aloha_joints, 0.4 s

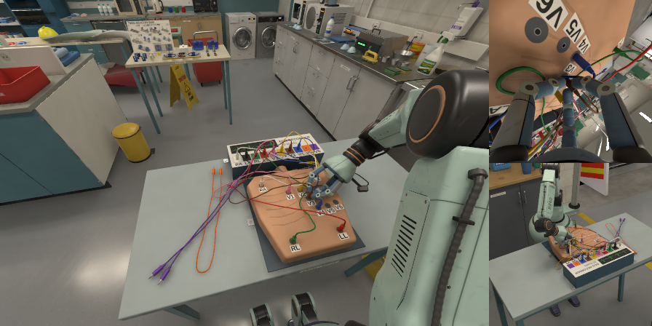R joints 35 24 101 34 87 -157, 346 -106 89, -16 71 -69, -19 66 73, 11, tips 0 -17 146, 11 4 145, -11 1 144. Torso joints 186. Base. Head -13 46. Camera 56 192 587, 68 -16 -72, -22 -97 0
[0.615, 0.423, 1.762, 0.597, 1.521, -2.740, 0.07, 0.000, -0.017, 0.146, 0.011, 0.004, 0.145, -0.011, 0.001, 0.144, 0.186, 0.000, 0.000, 0.000, -0.225, 0.799]

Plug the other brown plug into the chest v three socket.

[0.568, 0.313, 1.841, 0.537, 1.367, -2.680, 0.25, 0.000, -0.022, 0.147, 0.023, 0.016, 0.147, -0.023, 0.017, 0.148, 0.186, 0.000, 0.000, 0.000, -0.223, 0.799]
